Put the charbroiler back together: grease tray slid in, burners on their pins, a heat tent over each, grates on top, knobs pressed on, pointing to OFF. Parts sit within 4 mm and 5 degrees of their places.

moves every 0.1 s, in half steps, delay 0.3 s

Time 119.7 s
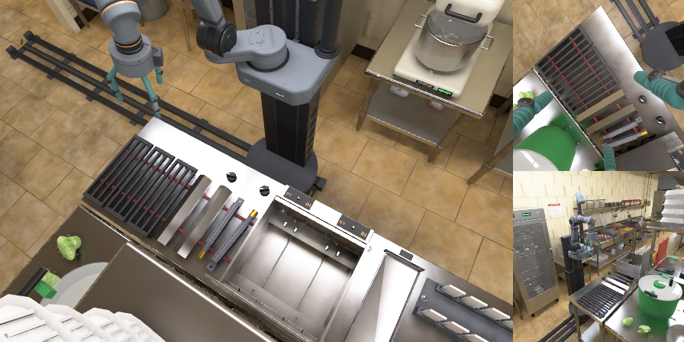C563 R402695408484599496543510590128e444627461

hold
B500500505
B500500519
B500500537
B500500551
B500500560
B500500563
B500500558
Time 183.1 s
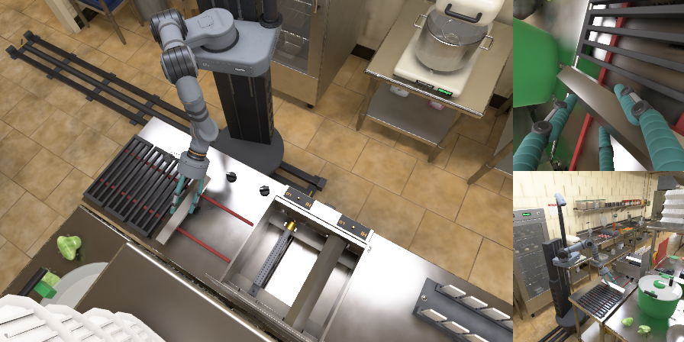C563 R407781358460567437445537575066e430677423

R588426446
R592434447
R594438446
R595442444
R598446444
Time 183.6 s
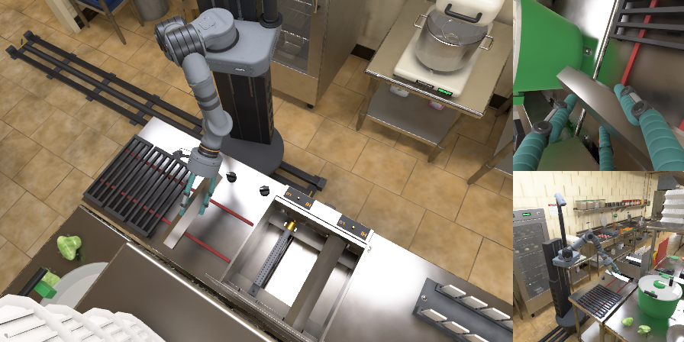C563 R421762349460567438445537575066e440661422

R598450444
R598456444
R602460442
R603464441
R604472439
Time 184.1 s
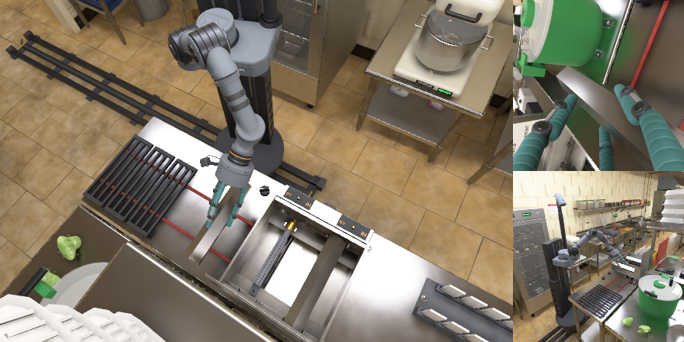C563 R449745332460567438445537575066e457658416

R602482442
R591498449
R573516457
R542528473
R516530487
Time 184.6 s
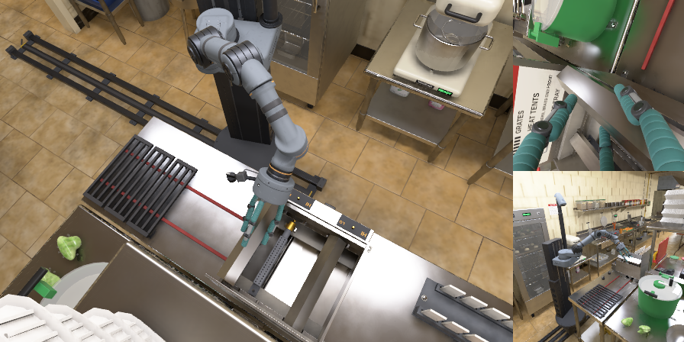C563 R477738315460568438446536576066e478668408

R501516496
R498502499
hold
hold
hold
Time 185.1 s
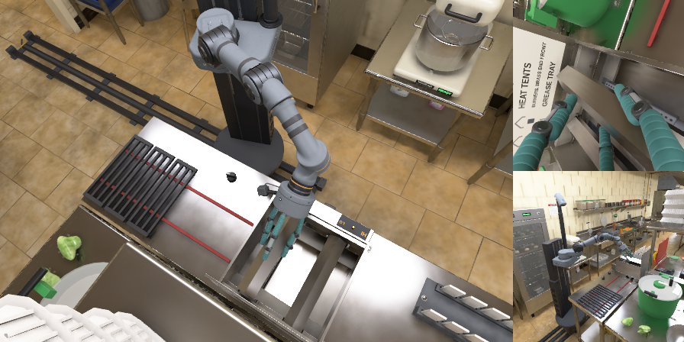C563 R487745309460566437445537575066e488680404

hold
hold
R499494504
hold
hold
hold
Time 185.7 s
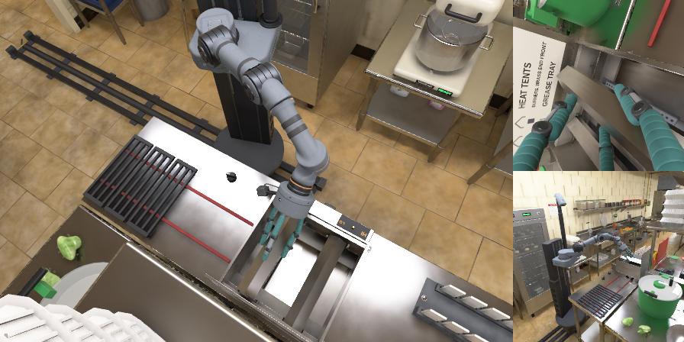C563 R487745309460566437445537574066e487680404

R500506500504500498500
R499516502508500496500
R497522497507500495500
R495522493
R495528496496500502500
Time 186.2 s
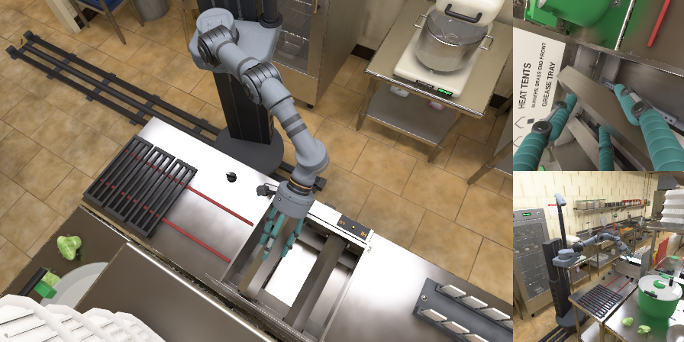C563 R487745309460568438445537575066e487680404

R500534500495500503500
R500536503495498503500
R500534503496498502500
R499528504
R500520503
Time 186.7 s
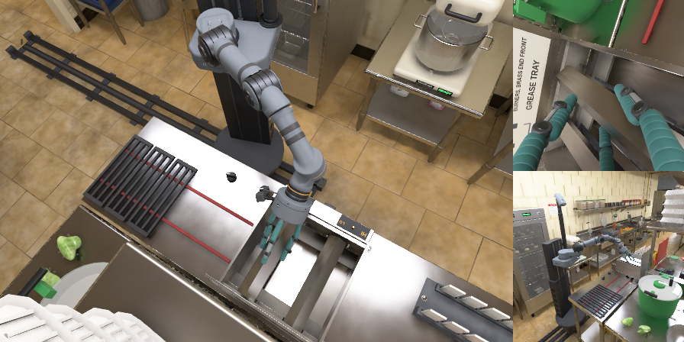C563 R487754308461568438445536575066e487686402

R502508501500500500500
hold
hold
R502500501499500502510
R502500501499500502509
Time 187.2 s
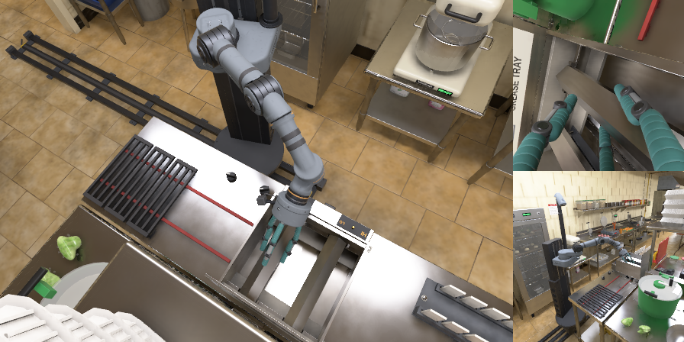C563 R487761308461567437444537574066e488690402

hold
hold
hold
hold
hold
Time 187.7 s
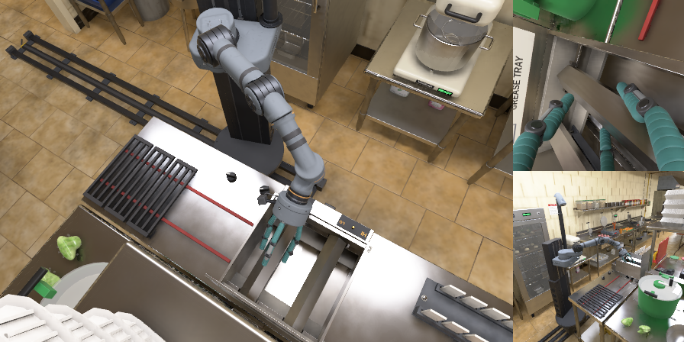C563 R487761308460566436444537574075e488690402

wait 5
R498480499
R498458499
R496438505
R488426511
R464424530
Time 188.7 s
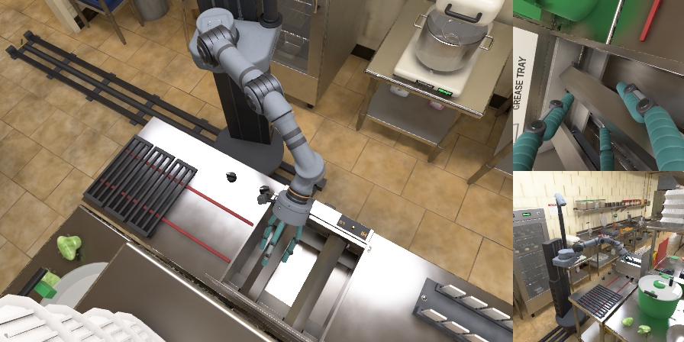C563 R487758308460566436444537574075e488689402

R439434550500502500477
R420456566
R410478575499500502500
R407498578
R407510578
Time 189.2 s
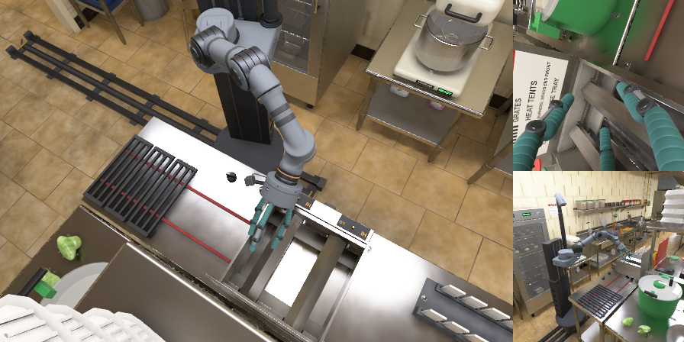C563 R480741314460566436444538574074e480670407

R408518577502502501500
R408526577
R408532577499502502500
R410534575
R409536573
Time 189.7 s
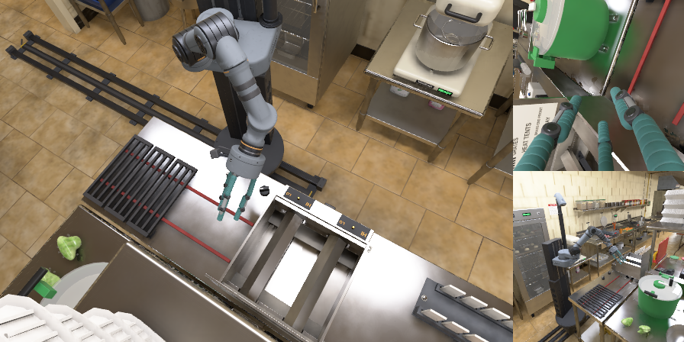C563 R453741338460564435443538573052e460654420

R411538571502502501500
R412542572
R414546571499500502500
R413548568
R412550567
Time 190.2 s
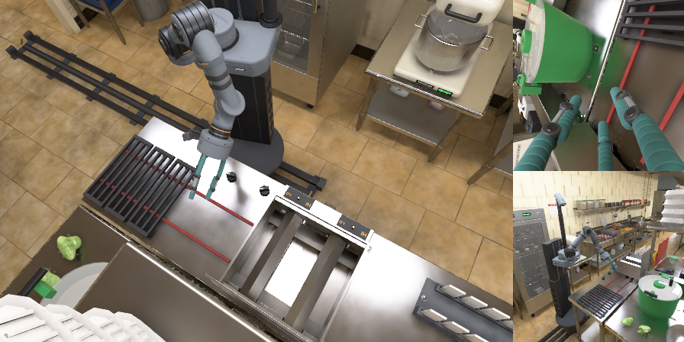C563 R428750359459563434444539573052e446651429

R414554564
R417558561500502500500
R428556551
R439554538
R460546519
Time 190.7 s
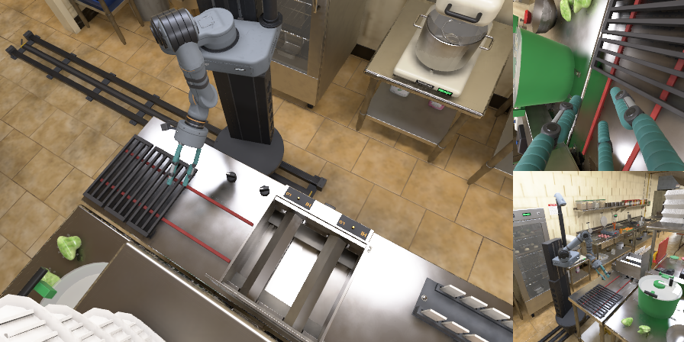C563 R405764377458562433443539572052e434659433

R477536502
R491520498
R497506500
Re498502512
R500500500
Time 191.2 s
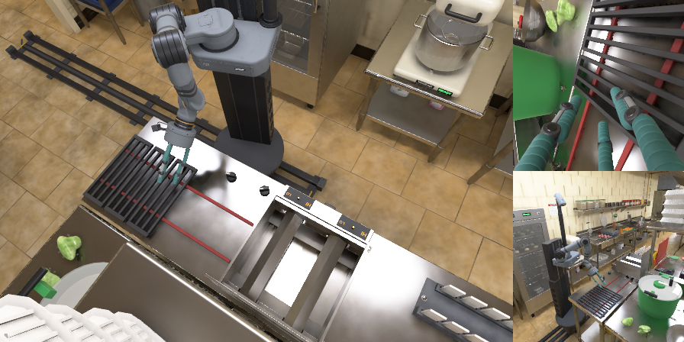C563 R393776384458562434444540572052e425672431

hold
R500502497
R493508486
R482516474
R476526464
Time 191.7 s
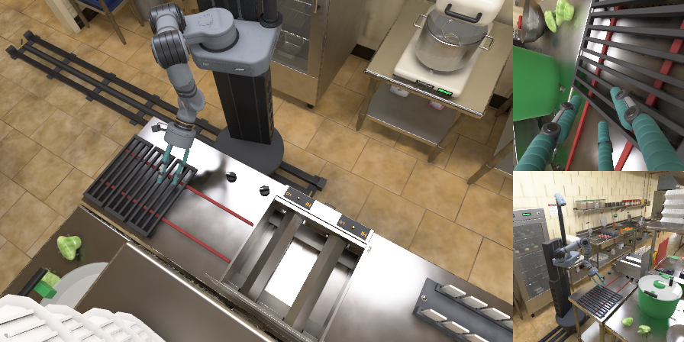C563 R393777384458562434444539573052e425672431

R473530458
R477532465
R484534476499500502500
R492532488
R498528496
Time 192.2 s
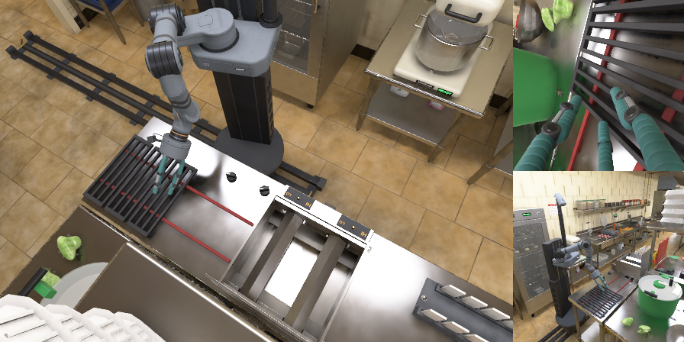C563 R387783375458562434444539573052e419678427

R501518498
R500506500
hold
R499500502501500498486
hold
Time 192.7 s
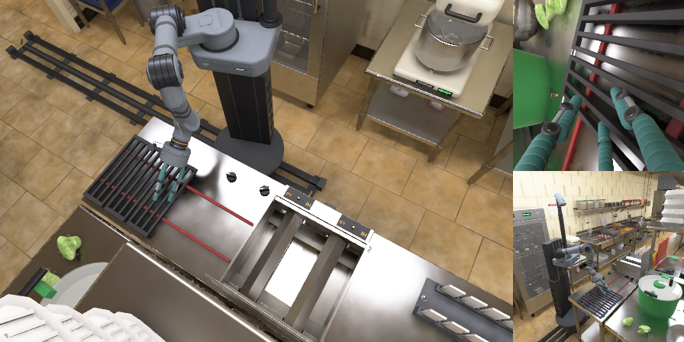C563 R386790373457561433443539572052e417686424

R500500500500500500500
hold
hold
hold
hold
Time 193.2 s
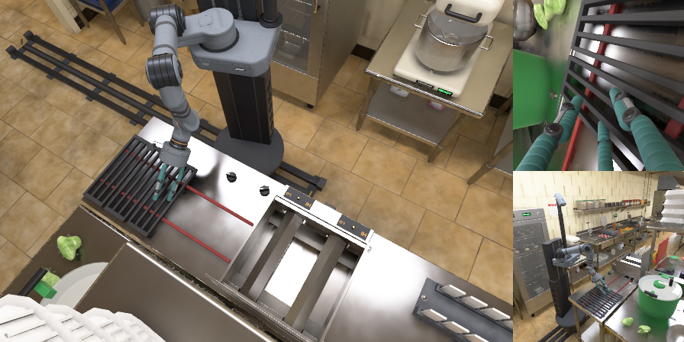C563 R385790373457562434444539573048e417686424

hold
hold
hold
R501478498
R505454497
R519428487
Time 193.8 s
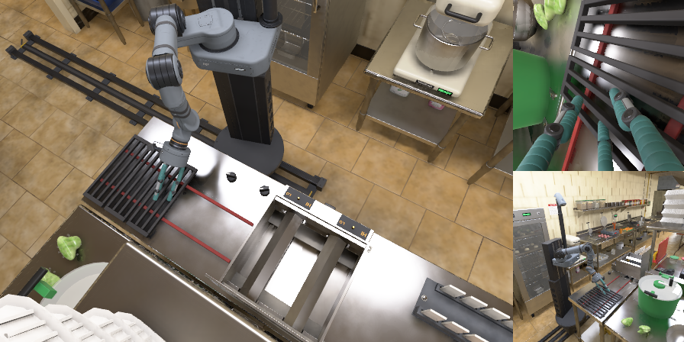C563 R385790373457562434444539573047e417686424

R541412480
R568412466
R589422455
R599430448
R599432448
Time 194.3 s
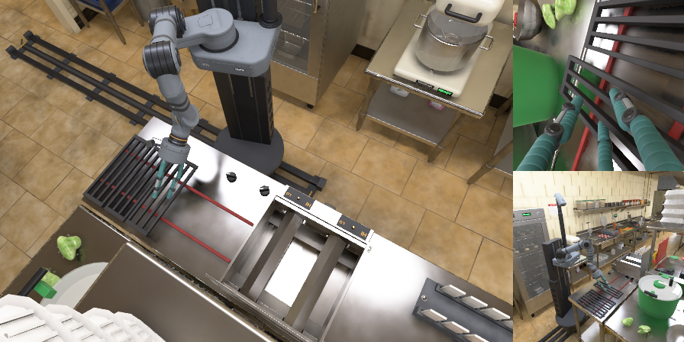C563 R389778371458563435444538573047e420673426

R601434449
R601438449
R602442448
R602446448
R605446448
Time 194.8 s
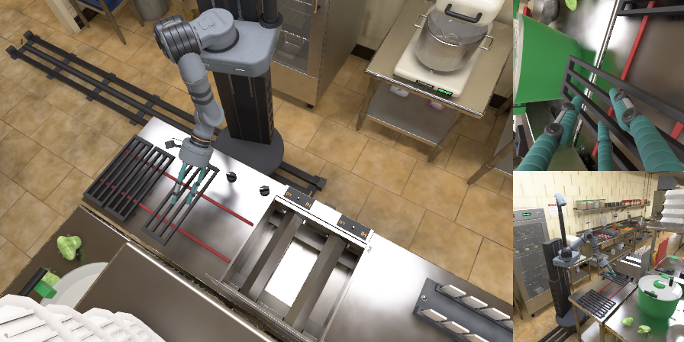C563 R415761357457563435444538574047e438660425

R604448449
R604450449
R604452449
R605454448
R608456447
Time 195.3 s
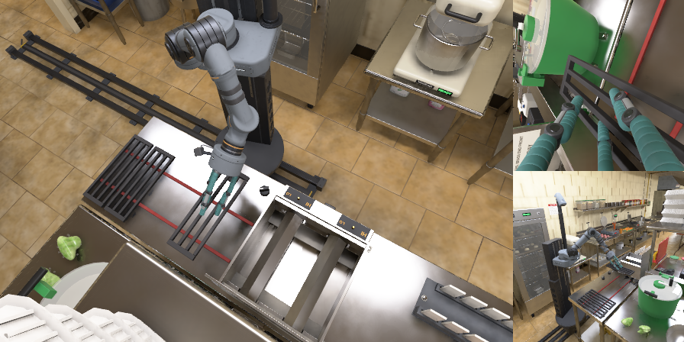C563 R442748342457563435444538574047e455656421

R608460447
R606464446
R597472451
R584482456
R558496468
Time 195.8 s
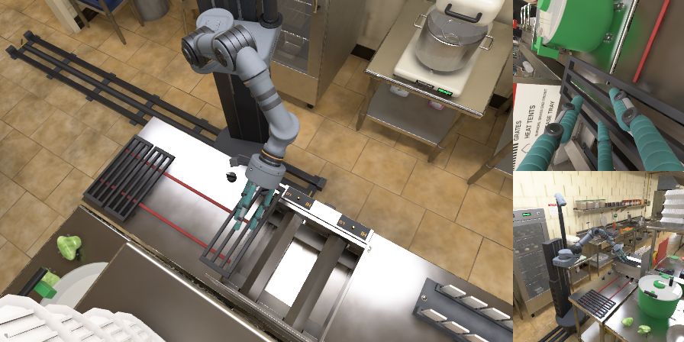C563 R471739327457563436445538574047e474660415

R537504479
R513500490
R503492497
R499488502
hold
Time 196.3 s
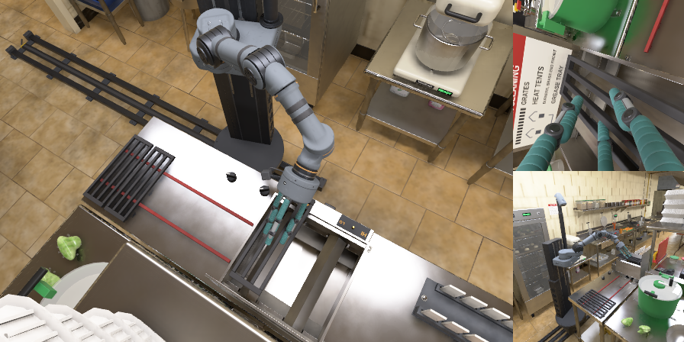C563 R490739316457563435444538574047e489672409

hold
hold
R499488504
R500486506
hold
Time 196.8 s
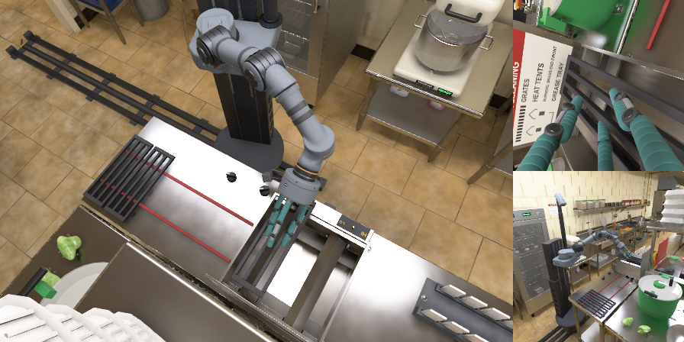C563 R490739315458562434444539573047e489673409

hold
hold
B501501500
B503508500
B506521500
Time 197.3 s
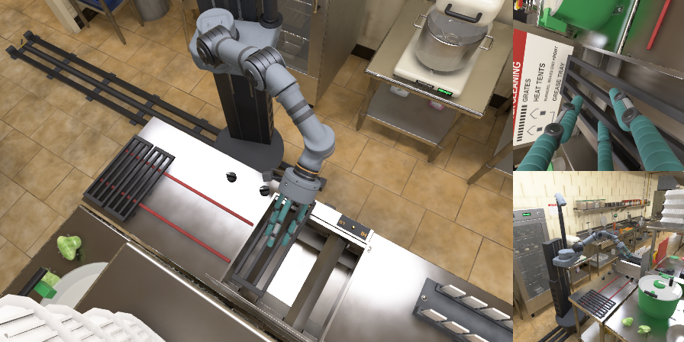C563 R491739315458562434444539573047e489672409

R506492502497500503500 B510534500
B514546500
B517553500
B518555500
B516553500
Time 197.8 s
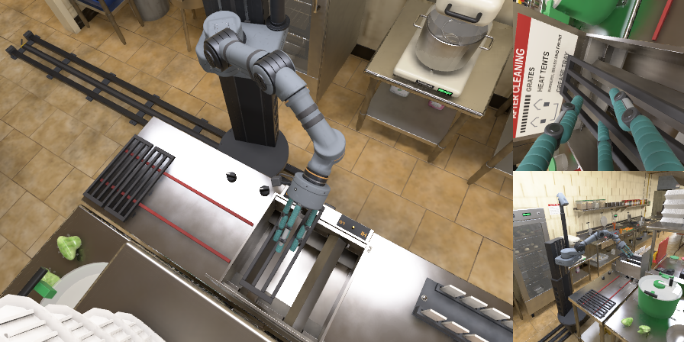C563 R499738310458561433443539572047e496672405

B514548500
B512537500
B508524500
B503510500
hold
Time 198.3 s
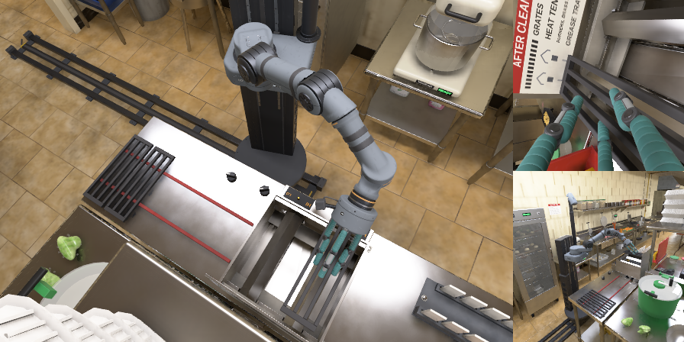C563 R526739293457561434443539573047e522673389

hold
hold
hold
hold
hold
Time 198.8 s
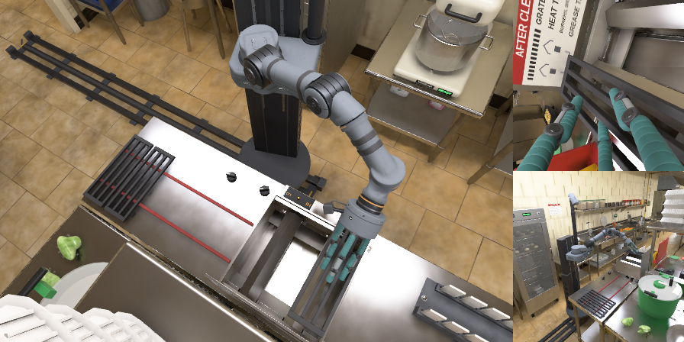C563 R528738291457561433443539572047e528672385

hold
hold
hold
R493502496501500498500e495498490
R483510489503500497500e487506484
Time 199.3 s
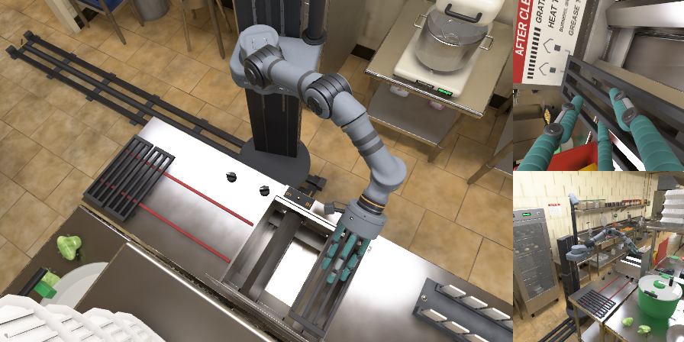C563 R529738291457561434443539572047e528672385

R476516482504500495500e484510481
R479518482504498495500e486512483
R488512487e492512488
R495508496e498514493
R499506502496500502500e505508497
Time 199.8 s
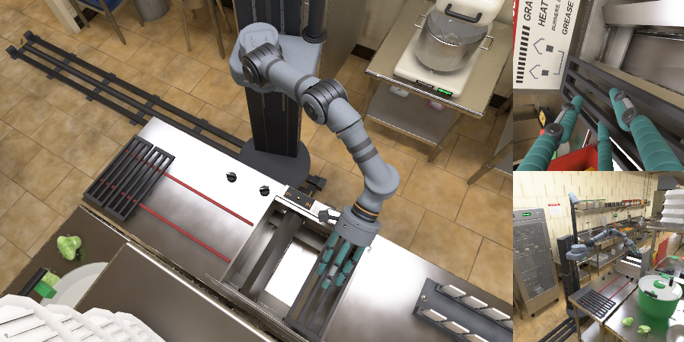C563 R525743288459565436444538574047e526674382

R499506502
R502506501496498502500
R504504501
R506502502
R505502504497500500500
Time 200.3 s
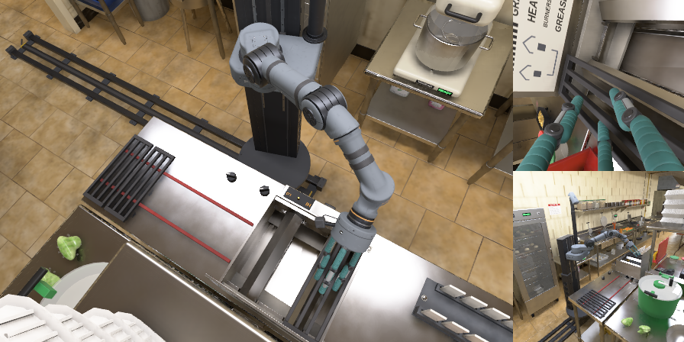C563 R524747286459564435444539573047e525677380

hold
hold
hold
R502500501500500500510
R502500501500500500505
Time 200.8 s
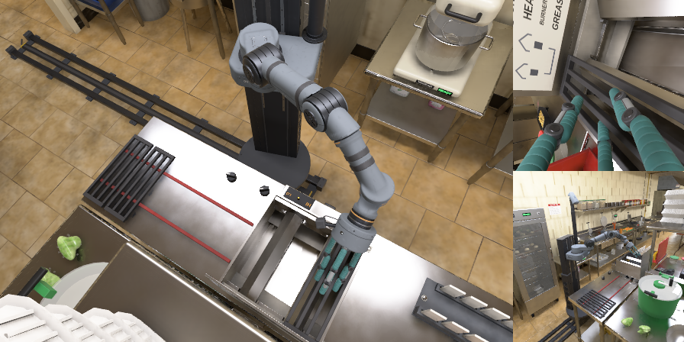C563 R524749286459563434444540573047e526679380

hold
hold
hold
hold
R499500502
hold
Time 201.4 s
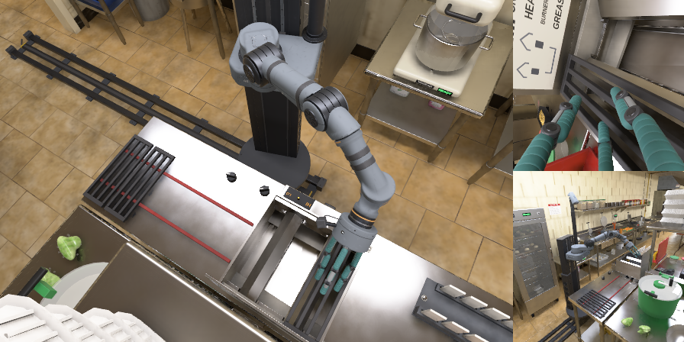C563 R525749286459563434444540572052e526680380

hold
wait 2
R500502500
R500504500
hold
hold
